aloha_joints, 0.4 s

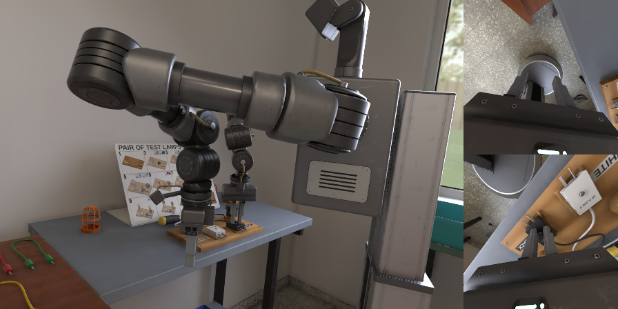R joints 95 20 -118 135 -68 -15 -100, 345 -168 51, 0 0 -100, 85 52 0, 13. L joints 100 28 -118 143 -69 -13 40, 336 213 83, 0 0 -100, 35 -94 0, 50. Torso joints 747. Base. Camera 62 834 403, 30 -95 -12, -95 -31 9
[1.738, 0.489, -2.056, 2.489, -1.201, -0.224, 0.706, 0.46, 1.651, 0.348, -2.062, 2.358, -1.179, -0.266, -1.750, 0.12, 0.747, 0.000, 0.000, 0.000]

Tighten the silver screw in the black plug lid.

[1.744, 0.490, -2.054, 2.492, -1.201, -0.219, 0.709, 0.46, 1.653, 0.357, -2.054, 2.369, -1.188, -0.265, -2.675, 0.12, 0.745, 0.000, 0.000, 0.000]
